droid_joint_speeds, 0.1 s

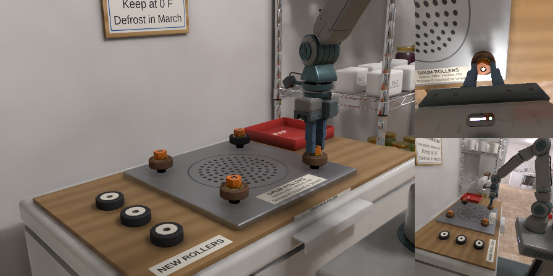R joints 31 14 11 126 -4 39 -17, 418 -140 80, 1 0 -100, 0 -100 0, 26. Torso joints 489. Camera -137 674 381, 73 -63 -27, -66 -75 -4

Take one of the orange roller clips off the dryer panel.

[0.02, -0.13, 0.01, -0.04, 0.05, 0.17, -0.04, 1.00, 0.001]
